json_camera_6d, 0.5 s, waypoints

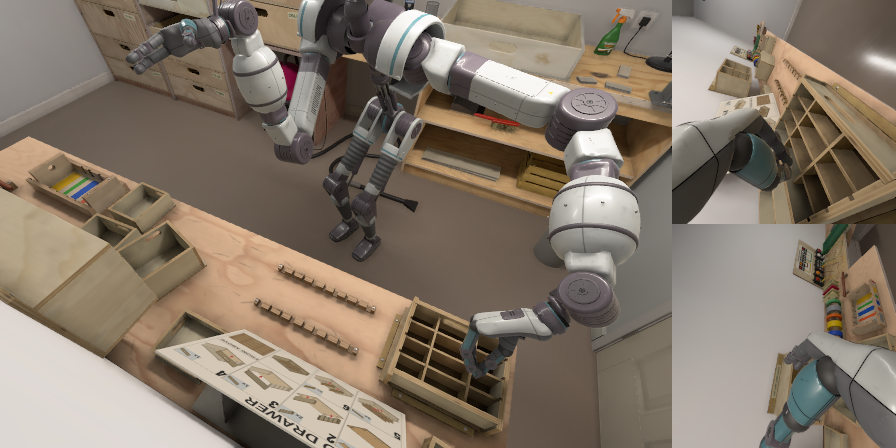R -385 -382 703, -3 72 -69, -96 18 23, 119, tips 21 -14 152, 30 130 154, 6 130 155. L 311 308 689, -22 93 29, 94 28 -20, 0, tips 21 -51 152, 30 -66 154, 6 -63 154. Base. Camera 849, 3 -64 -77
{"right": {"position": [-0.385, -0.382, 0.703], "rotation": [-0.290, -0.669, -0.685, -0.957, 0.181, 0.228], "gripper": 0.119, "thumb": [0.021, -0.014, 0.152], "index": [0.030, 0.130, 0.154], "middle": [0.006, 0.130, 0.155]}, "left": {"position": [0.311, 0.308, 0.689], "rotation": [0.268, -0.229, 0.936, 0.939, 0.281, -0.200], "gripper": 0.000, "thumb": [0.021, -0.051, 0.152], "index": [0.030, -0.066, 0.154], "middle": [0.006, -0.063, 0.154]}, "base": [0.000, 0.000, 0.000]}

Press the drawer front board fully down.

{"right": {"position": [-0.385, -0.382, 0.703], "rotation": [-0.290, -0.668, -0.685, -0.957, 0.181, 0.228], "gripper": 0.119, "thumb": [0.021, -0.014, 0.152], "index": [0.030, 0.130, 0.154], "middle": [0.006, 0.130, 0.155]}, "left": {"position": [0.298, 0.275, 0.713], "rotation": [-0.037, -0.272, 0.961, 0.999, -0.007, 0.037], "gripper": 0.000, "thumb": [0.021, -0.054, 0.152], "index": [0.030, -0.065, 0.154], "middle": [0.006, -0.063, 0.154]}, "base": [0.000, 0.000, 0.000]}
